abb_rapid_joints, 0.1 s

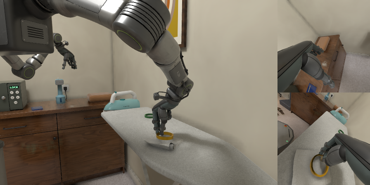R joints -32 64 96 104 -44 -74, 280 -604 916, -1 -1 -100, 71 70 -1, 0, tips 18 46 148, 29 63 149, 8 63 149, -12 51 66, -26 50 60. L joints 42 18 102 15 -105 14, 729 265 1195, 0 0 -100, -100 0 0, 114, tips 18 13 147, 25 -124 148, 5 -124 149, -15 -125 145, -33 -123 122. Torso joints 941. Camera -483 -795 1205, 92 35 -15, 35 -93 -1
T_ROB_R: MoveAbsJ [-31.7,64.1,95.7,104.0,-44.1,-74.0], vmax, fine, tool0;
T_ROB_R: g_MoveTo 0.0;
T_ROB_R: Set_thumb [18.3,46.1,148.0];
T_ROB_R: Set_index [28.9,63.1,149.4];
T_ROB_R: Set_middle [8.1,63.3,149.3];
T_ROB_R: Set_ring [-11.8,51.5,66.2];
T_ROB_R: Set_little [-26.2,50.3,60.5];
T_ROB_L: MoveAbsJ [41.7,17.7,102.0,14.7,-104.9,14.4], vmax, fine, tool0;
T_ROB_L: g_MoveTo 114.2;
T_ROB_L: Set_thumb [17.9,12.6,147.0];
T_ROB_L: Set_index [25.1,-124.1,148.4];
T_ROB_L: Set_middle [4.8,-124.5,149.1];
T_ROB_L: Set_ring [-14.9,-125.3,144.6];
T_ROB_L: Set_little [-33.4,-123.0,122.4];
Set_torso [940.7];

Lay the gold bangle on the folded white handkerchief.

T_ROB_R: MoveAbsJ [-30.6,62.1,94.3,102.4,-45.2,-74.5], vmax, fine, tool0;
T_ROB_R: Set_thumb [20.9,62.9,142.0];
T_ROB_R: Set_index [26.5,55.0,146.2];
T_ROB_R: Set_middle [7.2,55.8,145.9];
T_ROB_R: Set_ring [-12.0,51.8,65.9];
T_ROB_R: Set_little [-25.8,50.3,60.5];
